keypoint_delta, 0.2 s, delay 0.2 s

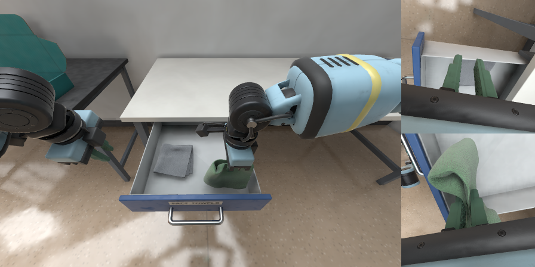R 86 355 214, 0 100 3, -2 -3 100, 9. L -263 311 228, 0 97 26, -1 -26 97, 20. Base. Head 0 46. Camera 1183, 0 72 70, 100 0 0

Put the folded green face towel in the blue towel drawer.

R493521498497500501498501492 L500500500 B500500500 E500500
